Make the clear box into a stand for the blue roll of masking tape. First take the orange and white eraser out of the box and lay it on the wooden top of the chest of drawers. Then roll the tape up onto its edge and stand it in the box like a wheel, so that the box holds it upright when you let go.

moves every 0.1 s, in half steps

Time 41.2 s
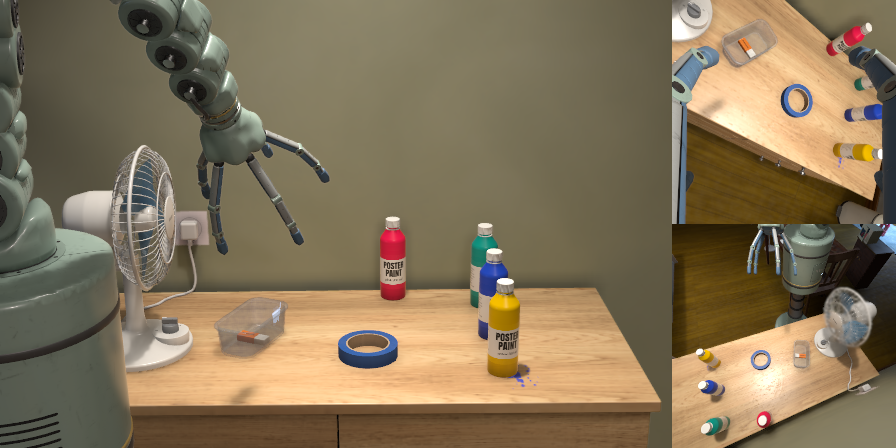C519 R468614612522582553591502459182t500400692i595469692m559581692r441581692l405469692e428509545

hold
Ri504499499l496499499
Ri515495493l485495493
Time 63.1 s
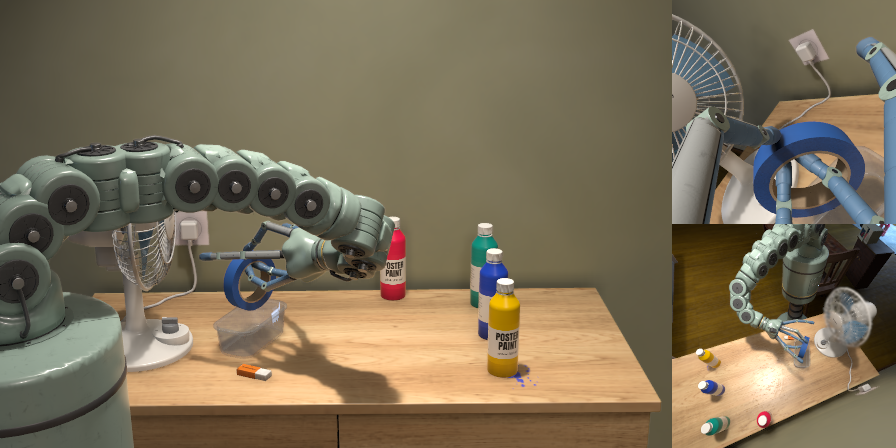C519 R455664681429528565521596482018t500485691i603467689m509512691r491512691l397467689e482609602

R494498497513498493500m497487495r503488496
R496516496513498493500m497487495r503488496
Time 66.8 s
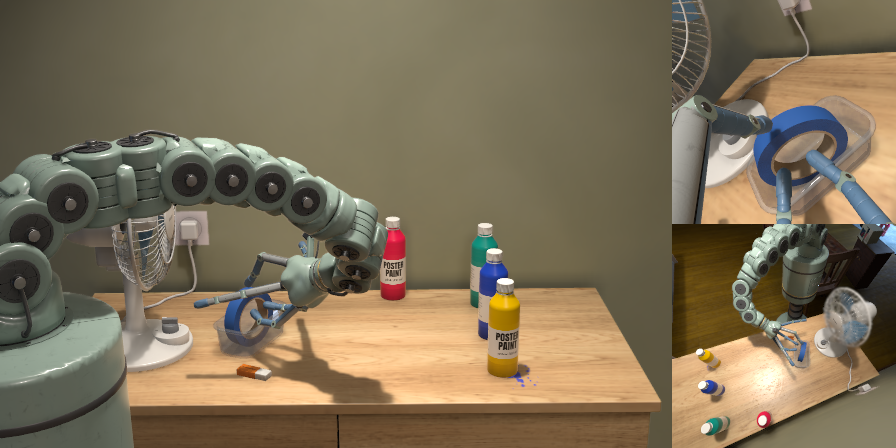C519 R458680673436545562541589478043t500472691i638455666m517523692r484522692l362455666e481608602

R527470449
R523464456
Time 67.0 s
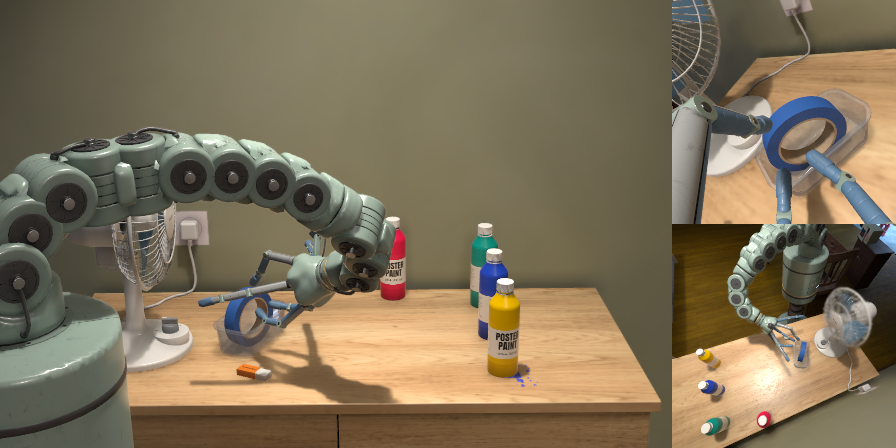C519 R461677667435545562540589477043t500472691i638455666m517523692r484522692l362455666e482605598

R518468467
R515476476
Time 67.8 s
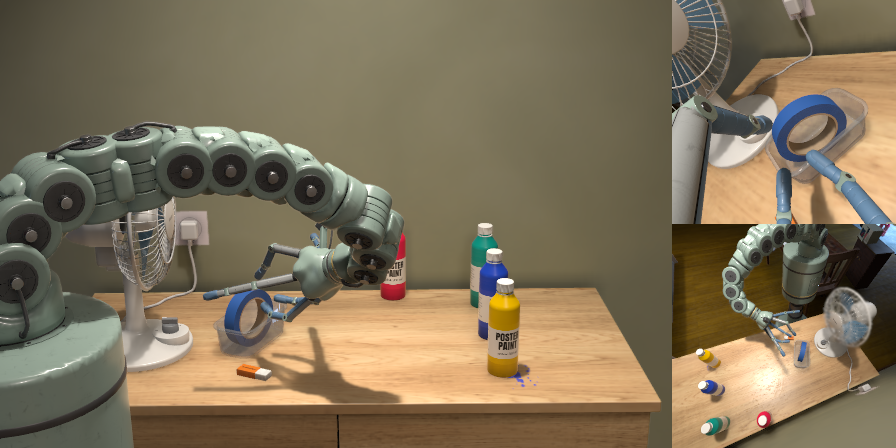C519 R463673663435545562540589477043t500472691i638455666m517523692r484522692l362455666e484601593

hold
hold
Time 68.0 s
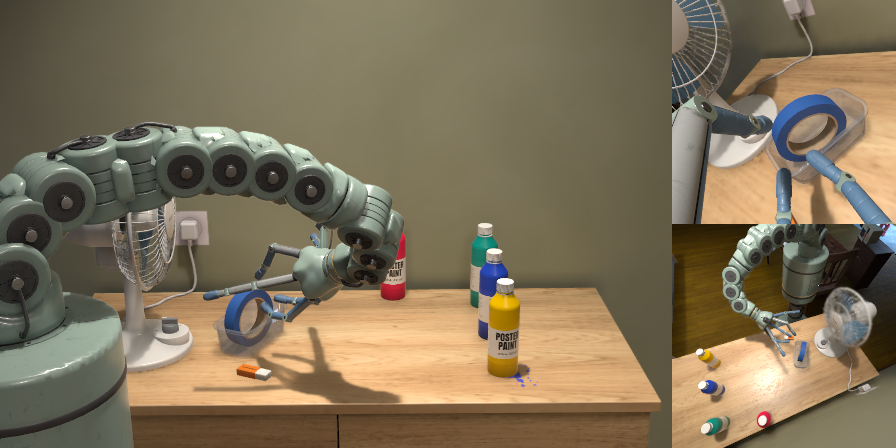C519 R463673663435545562540589477043t500472691i638455666m517523692r484522692l362455666e484601593

hold
hold
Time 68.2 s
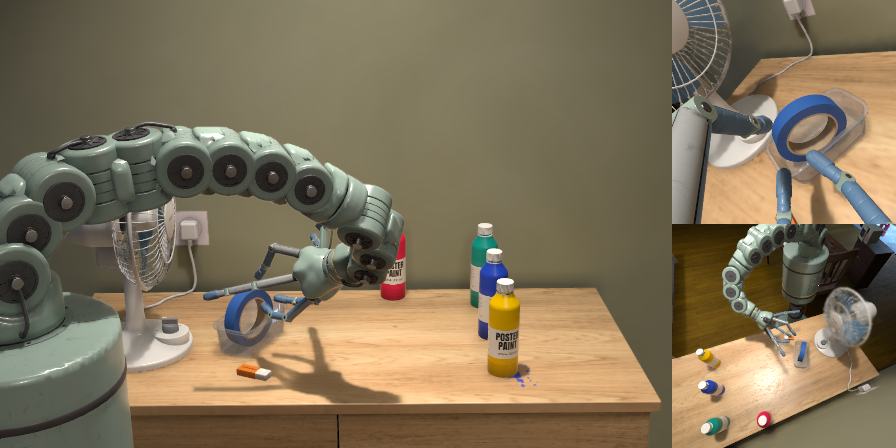C519 R463673663435545562540589477043t500472691i638455666m517523692r484522692l362455666e484601593

hold
hold
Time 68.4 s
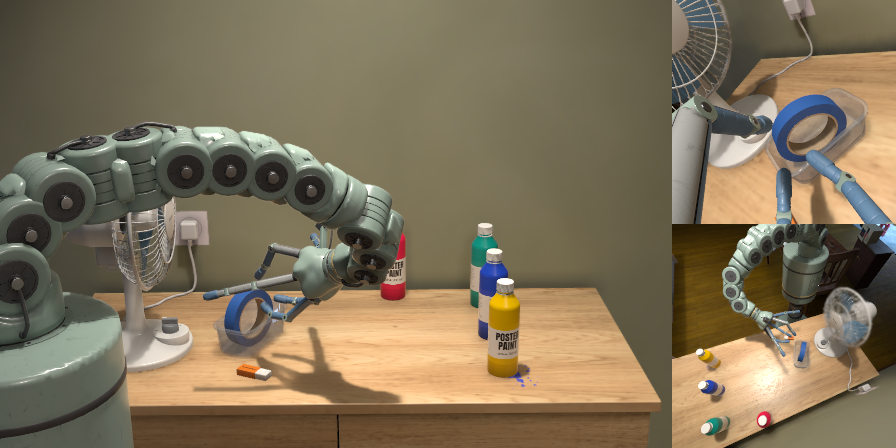C519 R463673663435545562540589477043t500472691i638455666m517523692r484522692l362455666e484601593

done
